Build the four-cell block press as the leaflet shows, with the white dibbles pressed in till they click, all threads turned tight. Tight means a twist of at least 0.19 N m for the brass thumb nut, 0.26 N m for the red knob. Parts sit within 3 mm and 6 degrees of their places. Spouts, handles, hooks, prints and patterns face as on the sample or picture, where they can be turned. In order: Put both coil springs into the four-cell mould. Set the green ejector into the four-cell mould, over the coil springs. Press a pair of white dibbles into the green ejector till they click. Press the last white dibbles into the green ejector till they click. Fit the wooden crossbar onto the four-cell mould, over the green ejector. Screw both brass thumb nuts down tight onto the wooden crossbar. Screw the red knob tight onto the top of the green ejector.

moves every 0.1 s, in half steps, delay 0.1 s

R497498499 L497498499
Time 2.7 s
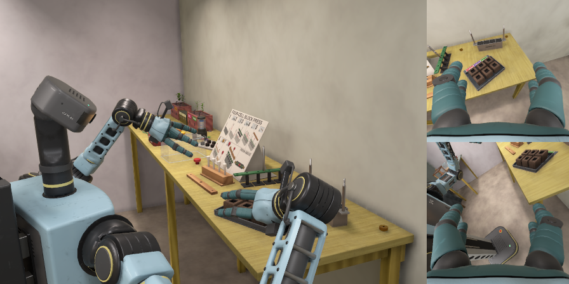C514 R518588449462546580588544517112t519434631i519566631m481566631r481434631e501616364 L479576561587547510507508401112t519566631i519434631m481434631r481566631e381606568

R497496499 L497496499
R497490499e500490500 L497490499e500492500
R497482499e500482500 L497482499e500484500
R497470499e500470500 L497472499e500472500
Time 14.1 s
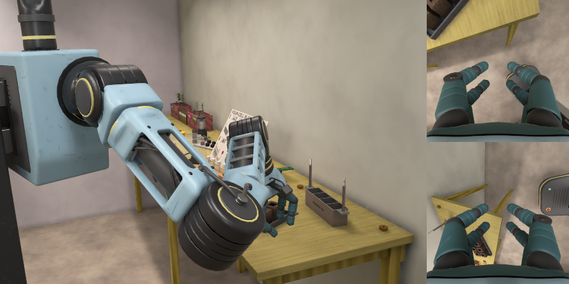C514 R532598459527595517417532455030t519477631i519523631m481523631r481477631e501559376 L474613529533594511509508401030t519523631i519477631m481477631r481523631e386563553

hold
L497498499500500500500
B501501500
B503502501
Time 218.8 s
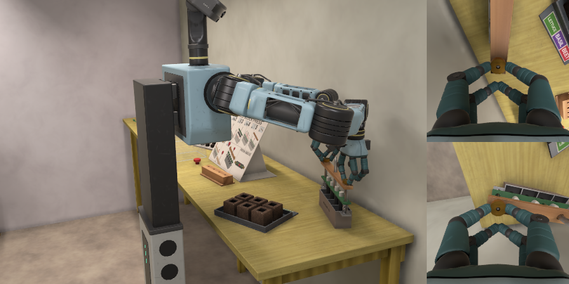C514 R606610559500600500481500598018t519484630i519518630m481506626r481497626e568550493 L601610624500600501400500497018t519517629i519483630m481496625r481505625e534547662

R496496497498526501500 L498496501498524501500
R496496497500524500500i501455466 L500496500500524500500
R496496497500524500500i501455466 L500496500499522498500
R497496499500520500500i501455466 L498496501499520498500
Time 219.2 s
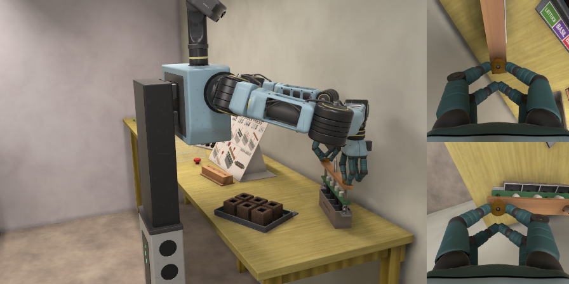C514 R606610558500600500496500600018t519484630i519518630m481506626r481497626e567550492 L601610624500600501401500511018t519517630i519483630m481496625r481505625e535547661

R497496499500516500500t499531483i501455466 L498496501500516500500
R496496500500514500500i501455466 L498496501500514500500
R496496500500514500500i502455466 L497496499500512500500
R496496500498512501500i502455466 L497496499500512500500
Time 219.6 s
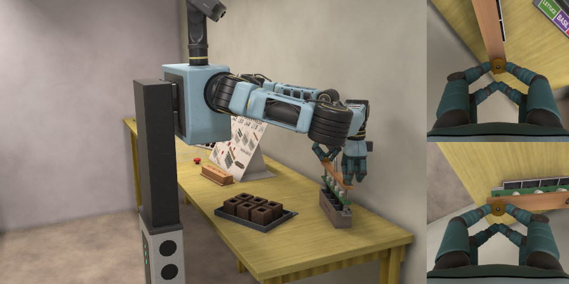C514 R606610558500600500507500600018t518484630i519518630m481506626r481497626e567551492 L602610624500600501402500522018t519517630i519483630m481496625r481505625e535547661

R496496500499512498500i502455466 L496496500498510501500
Ri501455466 L496496502498508501500
R496496500500504500500i501455466
Ri501455466 L496496500
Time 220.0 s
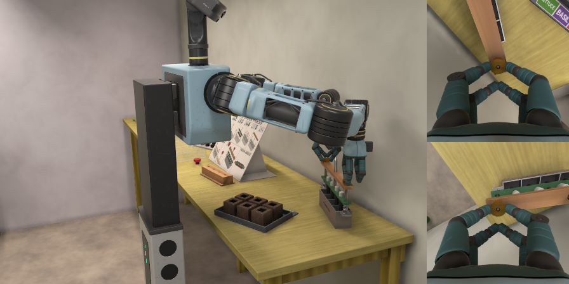C514 R606610558501600500514500599018t517483630i519517630m481506626r481497626e567551491 L602610623500600501404500528018t519517630i519483630m481496625r481505625e535547661

R498496501i501455466
Ri501455466
hold
hold
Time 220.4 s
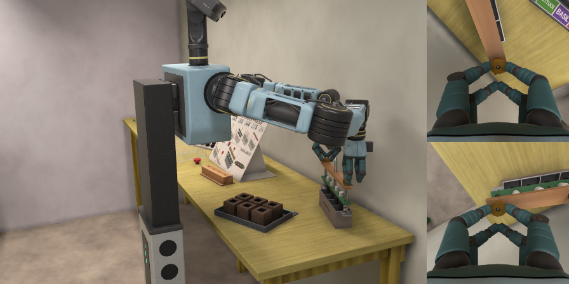C514 R606610558500600500514500599018t517483630i519518630m481506626r481497626e567551492 L602610623500600500404500529018t519517630i519483630m481496625r481505625e535547661

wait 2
Rt501517493i501473487m500483490r500517490 Lt500484493i500526487m500516490r500483490
R495496503499502498500t500501500i500501500m500501500r500501500 Lt500499500i500499500m500499500r500499500
Rt500498500i500502500m500502500r500498500 Lt500502500i500498500m500498500r500502500
R495496503500498500500t500496500i500504500m500504500r500496500 L496496502500496500500t500504500i500496500m500496500r500504500
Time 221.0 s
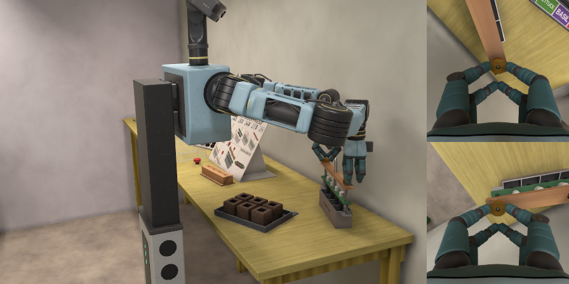C514 R606610558500600500515500599021t518482631i519519631m481508627r481495627e567551492 L602610623500600500404500529021t519519630i519481631m481494626r481506626e535547661

R496498504500476500500t500493500i500507500m500510502r500487502 L492498502500476500500t500507500i500494500m500490502r500511502
R497498508498450501500t501492500i500507500m500512503r500485503 L488498504500452500500t500507501i500494500m500486504r500513504
R496498515498416501500t501496500i500504500m500512503r500485503 L484498504499420498500t500503501i500496500m500486504r500513504
R494496519498390501500m500509502r500490502e512494514 L480496501499394498500m500490503r500510503e494512514
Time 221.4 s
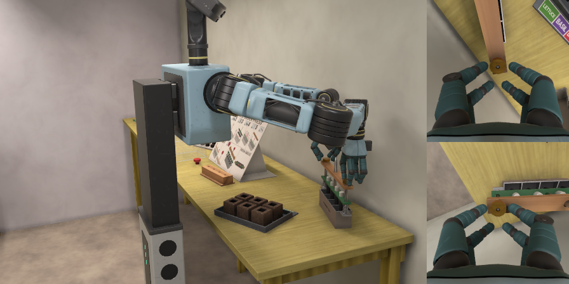C514 R606610558500600500497500600035t518474631i519526631m481517629r481483629e567551492 L601610623500600501401500511034t519526630i519475631m481483629r481517629e535547661

R488496522500374500500r500493502e511490512 L479496497499380498500m500494501
R485496519500368500500m500504501 L477496494500374500500m500496501r500504501
R483498515500368500500 L479494490500372500500
R481498512500366500500 L480496488500372500500
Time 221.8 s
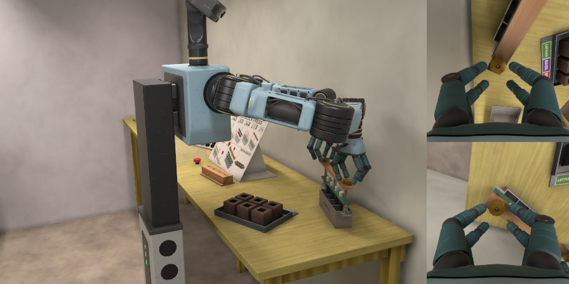C514 R604609562500600500430500572036t519474631i519526631m481524630r481475631e569549494 L598609623500600500417500444035t519525631i519475631m481476631r481524631e534548664

R478498509500366500500 L486498485500372500500r500501500
R477498507500366500500 L488498481498372501500
R476498501500368500500 L493498481499372498500
R476500496500368500500 L495498482499372498500
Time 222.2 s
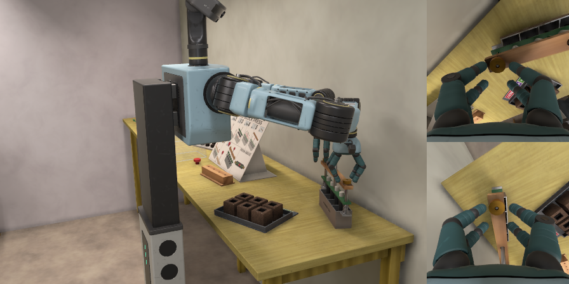C514 R601609563500600500400500500036t519474631i519526631m481525631r481475631e569549494 L596609620500600500479500402035t519525631i519475631m481475631r481525631e533549664

R479500493498368501500 L500500482500372500500
R479500490498366501500 L503500483500372500500
R482500487500366500500 L507500483500372500500
R485500483500370500500e492486484 L511500486500376500500
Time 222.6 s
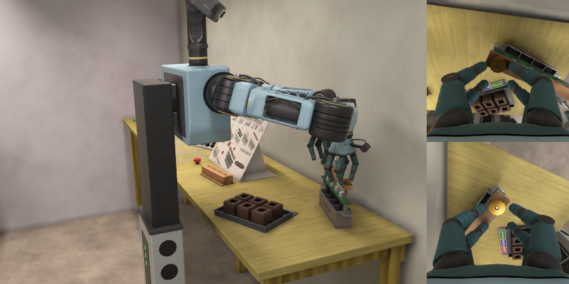C514 R598610562500600499430500428036t519474631i519526631m481525631r481475631e568548492 L597609616500600500553500415035t519525631i519475631m481475631r481525631e534550661

R490500485500386500500 L510500488499392498500
R494498487500410500500 L508500494499414498500
R495498494500444500500 L504500498499446498500
L500500500500474500500
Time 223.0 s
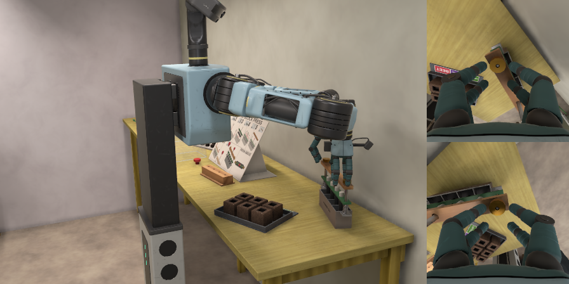C514 R596610559500600500491500400036t519474631i519526631m481525631r481475631e566546489 L599609614500600500593500464035t519525631i519475631m481475631r481525631e535551658

hold
hold
hold
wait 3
L499500503
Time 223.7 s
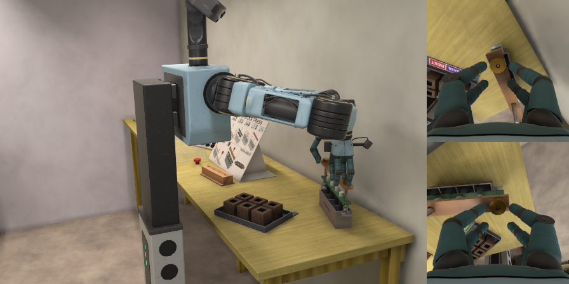C514 R596610559500600500494500400036t519474631i519526631m481525631r481475631e566546489 L599610614500600500594500467035t519525631i519475631m481475631r481525631e535551657

hold
hold
hold
R498500501498498501500t500505500i500496500m500496500r500505500 L496500502t500496500i500504500m500505500r500495500
Rt500509500 L496502504
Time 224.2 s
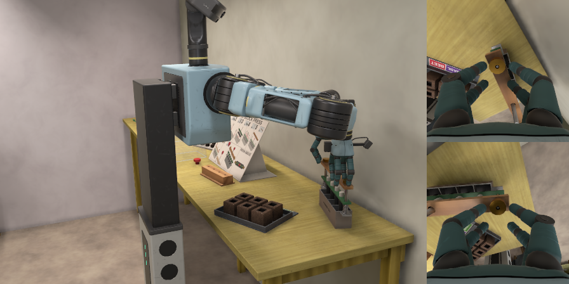C514 R596610559500600500494500400036t519474631i519526631m481525631r481475631e566546489 L599610614500600500594500467034t519525631i519475631m481475631r481525631e535551657

Rt500504500i500496500m500496500r500505500 L496502504500498500500t500496500i500504500m500505500r500495500
R498498501t500504500i500496500m500496500r500505500 Lt500496500i500504500m500505500r500495500
R498498501t500499500i500496500m500496500r500504500 Lt500496500i500504500m500504500r500496500
Ri500496500m500496500 Lt500496500i500504500r500497500
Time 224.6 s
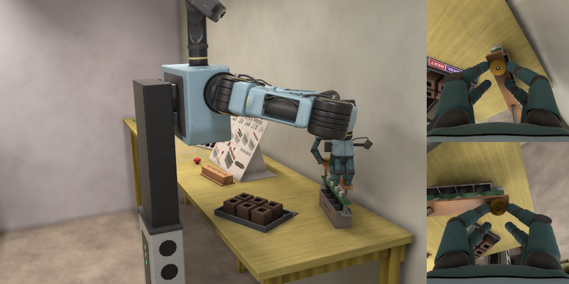C514 R597610559500600499495499400025t519480631i519521631m481520631r481481631e566546489 L599610615500600500595500468024t519520631i519479631m481481631r481519631e535552657

Rt500505499i500492498m500492498r500508498 Lt500494498i500509497m500509497r500491497
Rt500519493i500474488m500475488r500526487 Lt500482492i500527487m500526487r500474487
Rt500529485i500460474m500462475r500539474 Lt500473485i500540475m500538475r500462475
Rt500529484i500459472m500467476r500533475 Lt500476488i500536479m500527482r500473482
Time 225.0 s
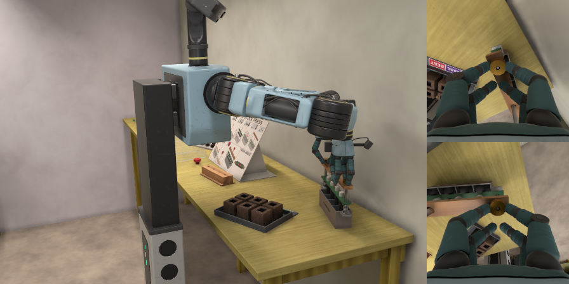C514 R597610559500600499495499400019t519482630i519518630m481506626r481495626e566546489 L599610615500600500595500468019t519517630i519482630m481495626r481506626e535552657

R496498502502506499500t500531483i500456469m500470477r500530477 L496496500499508498500t500473485i500541472m500528479r500472479
R497496504503518501500i500456468m500469476r500530476 L494496501499518498500t500472484i500543470m500529477r500471477
R499496507503534501500t500531483 L490496503499534498500i500543469
R500496509500552500500i500456467 L489496505501550497500
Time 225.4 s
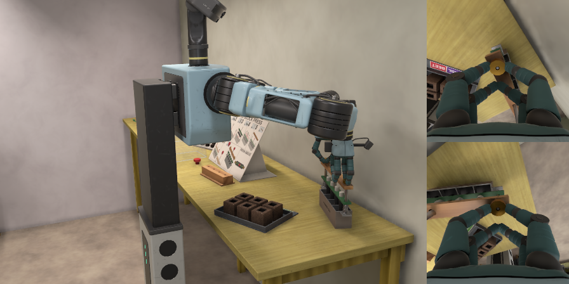C514 R597610559499600500489500401018t519483630i519518630m481506626r481496626e566547489 L599610615500600500592500462018t519516630i519482630m481495626r481505626e535552657

R499498512500564500500 L487496506502562499500
R499498512499570498500 L487496509500568500500
R501496511499572498500 L487496509500570500500
R503496510500572500500 L488496511500570500500
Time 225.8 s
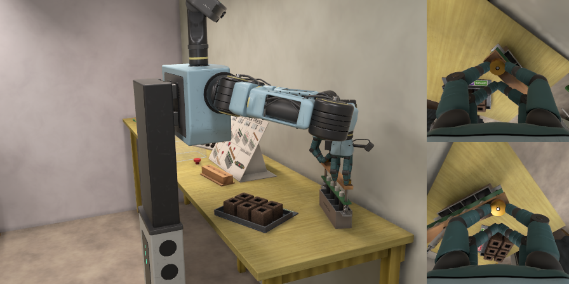C514 R597610561499600500453500412018t518483630i519518630m481505626r481496626e567547491 L598610616500600500573500431018t519516630i519482630m481495626r481505626e535551659

R505496511500572500500 L490496512502570499500
R504498509500572500500 L490496512500570500500
R506498508499572498500 L493496513499570498500
R505496506499572498500 L493496513499570498500
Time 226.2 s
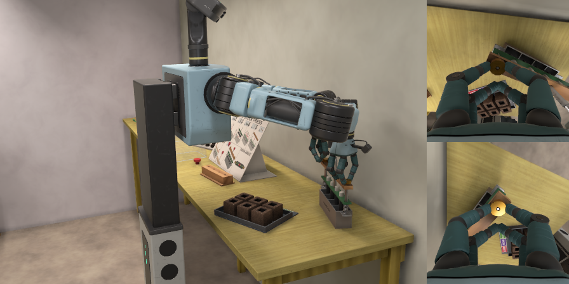C514 R599610562499600500420500439018t518483630i519518630m481505626r481496626e568548492 L597610617500600500538500408018t519517630i519482630m481495626r481505626e534551662

R507496505499572498500 L494496514499570498500
R507496505500572500500e506496508 L496496513502570499500
R508496503500572500500 L496496513502568499500
R508496503500572500500 L498496514500568500500
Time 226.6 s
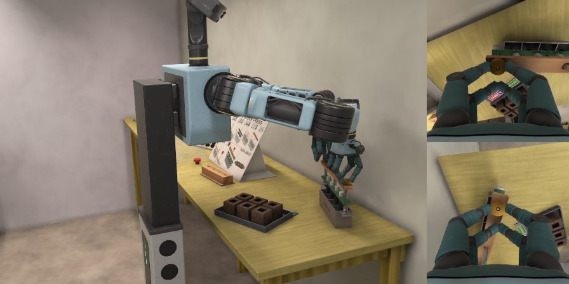C514 R601610563499600500402499478018t518484630i519518630m481505626r481496626e569549494 L596610619500600500497500400018t519517630i519482630m481495626r481505626e533550664

R509496500499572498500 L498496514500570500500
R508496498499572498500 L500496513500570500500
R508496498499564498500 L499496512499562498500
R505496497500550500500 L498496510499548498500
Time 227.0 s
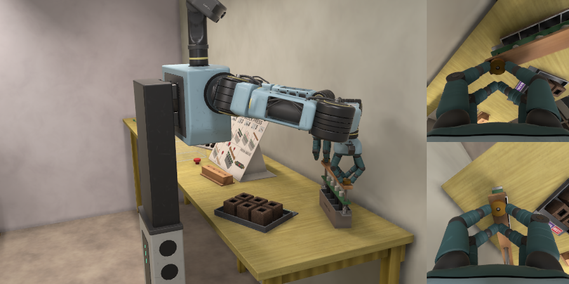C514 R602610563500600501402499521018t518484630i519518630m481505626r481496626e569549494 L597610621500600500458500409018t520517630i519482630m481495626r481505626e533549664

R494498501500488500500 L495498498500488500500
L494498496
hold
hold
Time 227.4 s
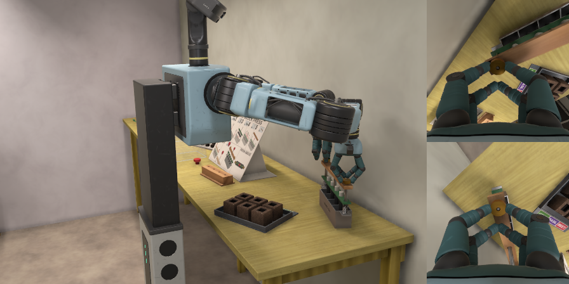C514 R603610563499600501402499522018t518484630i519518630m481505626r481496626e569549494 L597610621500600500458500409018t519517630i519482630m481495626r481505626e533549664

hold
R497498499499510498500
R501498497497524499500
R503498496497544499500
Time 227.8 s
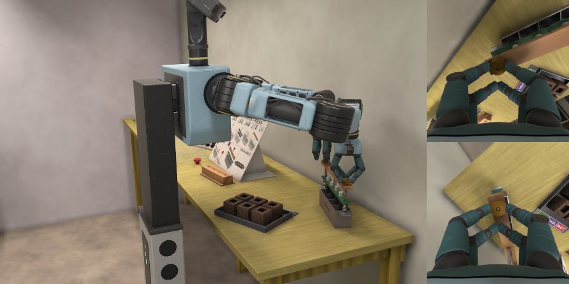C514 R603610563500600501403500523018t518484630i519518630m481505626r481496626e569549494 L597611621500600500459500409018t519517630i519482630m481495626r481505626e533549664

R507498496497560499500
R508496494499570498500
R508496494499570498500
R495498503500486500500 L496498502i501543468
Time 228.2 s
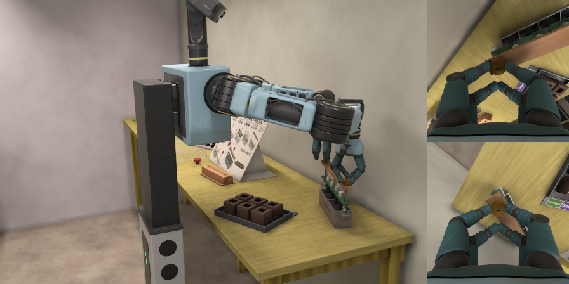C514 R604610562500600500416500554018t517484630i519518630m481505626r481496626e569550495 L597611621500600500459500409018t519517630i519482630m481495626r481505626e533549664

hold
hold
hold
hold
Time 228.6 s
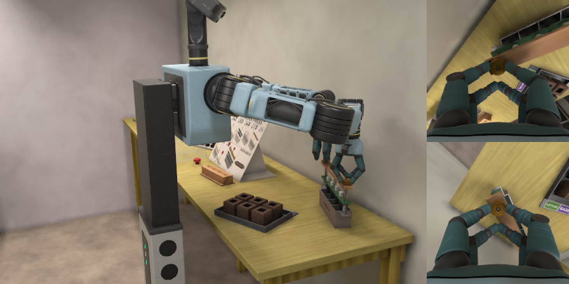C514 R603610563499600500410499545018t518484630i519518630m481505626r481496626e569550495 L597611621500600500459500409018t519517630i519482630m481495626r481505626e533549664

R497498499499506498500 L495498503500508500500
R499498498499514498500 L494498505500516500500
R501498497499524498500 L495498507500526500500
R503498496499532498500 L497498508500532500500
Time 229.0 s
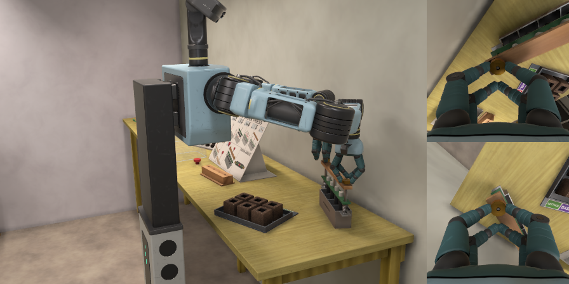C514 R604610563500600500413500549018t518484630i519518630m481505626r481496626e569550495 L597611621500600500454500411018t519517630i519482630m481495626r481505626e533549664

R503498496499532498500 L499498507500532500500i501543468
R503498496500528500500 L498498505500528500500i501543468
Li502543468
R500498500t502529484i499455467 Li502543468
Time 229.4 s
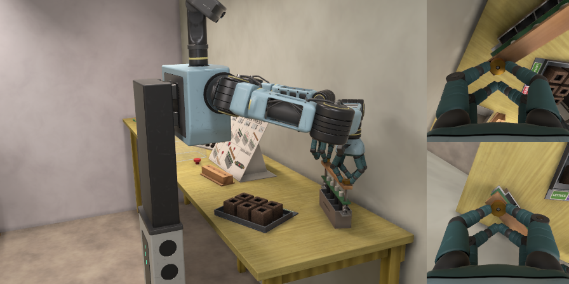C514 R604610562500600500422500562018t517484630i519518630m481505626r481496626e569550494 L597611622500600500440500420018t520517630i519482630m481495626r481505626e533549664

Ri499455467 L495498503i502543468
Ri499455467 Li502543468
Ri499455467 Lt498472484i502543468
Ri498455467 Li502543468
R496498502501490497500t500516494i499474488m500483490r500517490 L494498501498492501500t499485494i501525488m500516490r500484490
R493496504501466497500t499500500i500499500m500501500r500501500 L493496499498472501500t501500500i500501500m500501500r500501500
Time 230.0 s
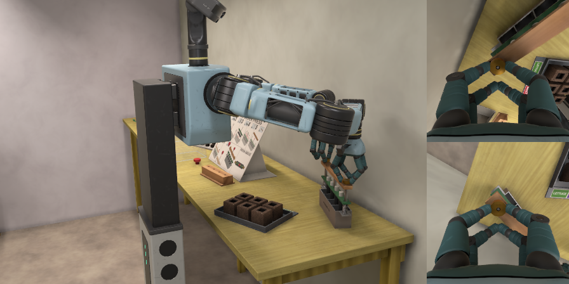C514 R604610562499600500422500563018t518484630i519518630m481506626r481496626e569551495 L597611622500600500439500421019t520517630i519482630m481495626r481505626e533549664

R493496504501458497500t500498500i500502500m500502500r500498500 L492496497497464499500t500502500i500498500m500498500r500502500
R493498504499468498500t501496500i500504500m500504500r500496500 Lt500504500i500496500m500496500r500504500
Rt501490500i500509500m500512502r500485502 L495498498500488500500t499510500i500489500m500485502r500514502
R496498502t501489500i500510499m500515503r500482503 L496498500t499516501i500485501m500479504r500521504
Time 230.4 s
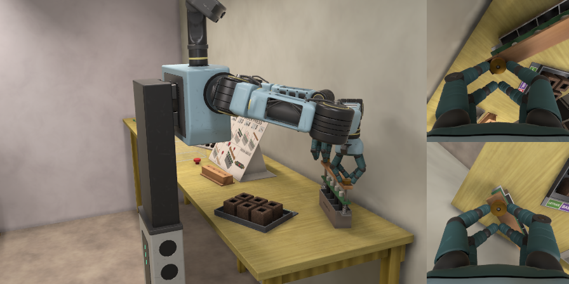C514 R604610563501600500411501546026t518480630i519522631m481509627r481493627e569550494 L597610622500600499453500412026t520521630i519479630m481492626r481509626e533549665

R498486501t500493501i500506500m500515504r500483504 L496490500t499510501i500490501m500480504r500520504
R497464499t500498501i500502500m500511503 L496476502m500486502r500514502
R496436500501494497500r500493502 L496452502t499500500m500491501r500508501
R496408502502480495500 L496428502i500499500
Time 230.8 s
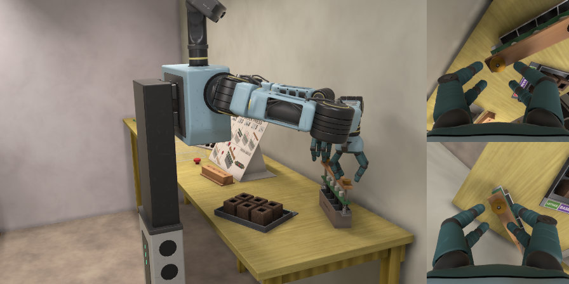C514 R604607562501600500411501546042t518471631i519529631m481525631r481475631e569550494 L597608621500600500454500411049t519533631i519468631m481471630r481529630e533548665

R494408501501454488500m500502500 L492414506500502496500
R496430500501426479500m500502500e493468481 L485414514500504491500
R496458500498404474500 L472424530499508485500r500501500
R497478499494394470500 L458434546501512475500
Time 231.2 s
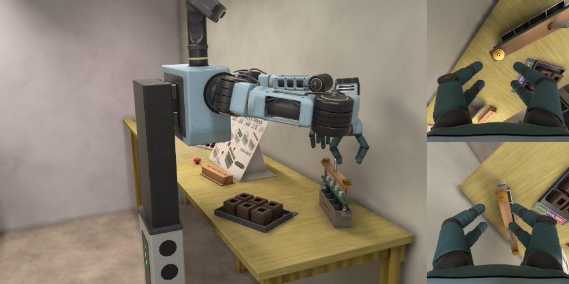C514 R604593562509600503402509517041t518472631i519529631m481528631r481472631e568545492 L595594623503600500453501412049t518533631i519467631m481468631r481532631e533542668

R497484499490390467500 L445448564501518466500
R496488500485390465500 L432460574503520461500
R496488500483398466500 L431468573503520461500
R495490498482412469500 L439472562504518464500
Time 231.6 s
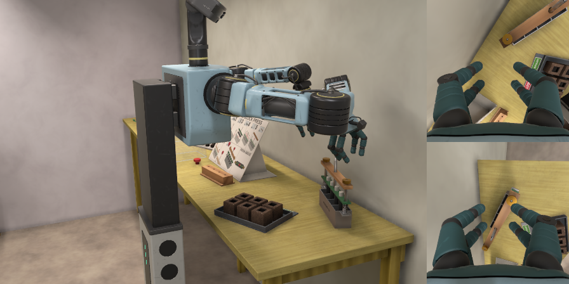C514 R604590562525596508415526454041t518472631i519529631m481528631r481472631e565543487 L587585633524597499445513417049t518533631i519467631m481468631r481533631e522539685

R496494497487436478500 L457478544504512476500
L476488523503506487500
R499500498496486496500
R500500500
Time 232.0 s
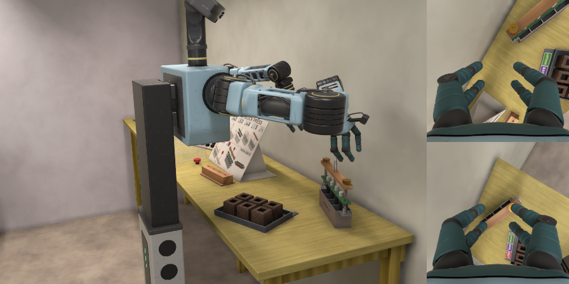C514 R604589562534593511440530426041t518472631i519529631m481528631r481472631e562542483 L580582640537593499443522421049t518533631i519467631m481468631r481533631e509539697

hold
hold
B500501501
B497507507
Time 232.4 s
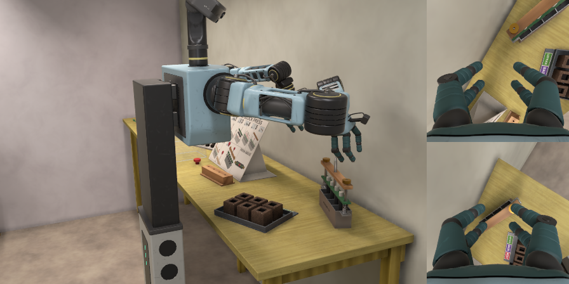C514 R604590562534593511441530425041t518472631i519529631m481528631r481472631e562542483 L581582640537593499442522421049t518533631i519467631m481468631r481533631e509539697

B491519519
R494496505 B484533531
R487492513499500498500 B479544542
B476550548
